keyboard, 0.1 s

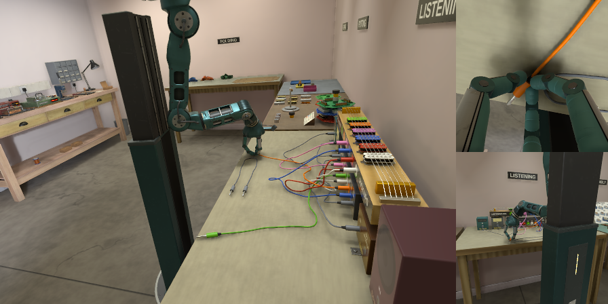R 78 485 1142, -1 100 8, -57 6 -82, 6, tips 0 -17 153, 6 3 148, -9 5 149. Base. Camera 505, -4 38 92, 100 10 0

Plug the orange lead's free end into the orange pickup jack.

> d5 r18 s3 q4 x6
